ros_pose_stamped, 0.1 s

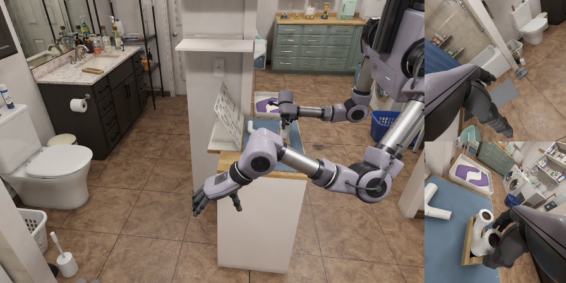R 315 -392 162, -1 0 -100, -46 -89 1, 63, tips 14 8 124, 24 86 125, 5 85 126, -11 40 63, -27 37 57. L 593 425 331, 0 0 -100, -100 0 0, 96, tips 15 12 123, 26 -105 124, 5 -106 125, -16 -106 122, -40 -102 103. Base. Camera 522 996 919, 12 -83 -54, -99 -14 -2
right_pose: {position: {x: 0.3152, y: -0.3915, z: 0.1624}, orientation: {x: 0.972, y: -0.235, z: -0.002, w: 0.002}}
right_gripper: {position: 0.0630}
right_thumb: {thumb_x: 0.0145, thumb_y: 0.0075, thumb_z: 0.1243}
right_index: {index_x: 0.0240, index_y: 0.0858, index_z: 0.1254}
right_middle: {middle_x: 0.0050, middle_y: 0.0852, middle_z: 0.1255}
right_ring: {ring_x: -0.0114, ring_y: 0.0402, ring_z: 0.0628}
right_little: {little_x: -0.0270, little_y: 0.0371, little_z: 0.0567}
left_pose: {position: {x: 0.5927, y: 0.4248, z: 0.3308}, orientation: {x: -0.707, y: 0.707, z: 0.000, w: 0.000}}
left_gripper: {position: 0.0960}
left_thumb: {thumb_x: 0.0150, thumb_y: 0.0120, thumb_z: 0.1231}
left_index: {index_x: 0.0259, index_y: -0.1055, index_z: 0.1244}
left_middle: {middle_x: 0.0050, middle_y: -0.1062, middle_z: 0.1253}
left_ring: {ring_x: -0.0161, ring_y: -0.1064, ring_z: 0.1217}
left_little: {little_x: -0.0397, little_y: -0.1021, little_z: 0.1032}
base: {forward: 0.0000, left: 0.0000, turn_left: 0.000}

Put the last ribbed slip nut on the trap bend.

right_pose: {position: {x: 0.3152, y: -0.3914, z: 0.1614}, orientation: {x: 0.998, y: -0.067, z: -0.002, w: -0.002}}
right_gripper: {position: 0.0621}
right_thumb: {thumb_x: 0.0144, thumb_y: 0.0077, thumb_z: 0.1243}
right_index: {index_x: 0.0237, index_y: 0.0855, index_z: 0.1254}
right_middle: {middle_x: 0.0050, middle_y: 0.0855, middle_z: 0.1256}
right_ring: {ring_x: -0.0115, ring_y: 0.0399, ring_z: 0.0652}
right_little: {little_x: -0.0271, little_y: 0.0377, little_z: 0.0595}
left_pose: {position: {x: 0.5926, y: 0.4250, z: 0.3306}, orientation: {x: -0.707, y: 0.707, z: 0.000, w: 0.000}}
left_thumb: {thumb_x: 0.0150, thumb_y: 0.0119, thumb_z: 0.1231}
left_index: {index_x: 0.0259, index_y: -0.1054, index_z: 0.1244}
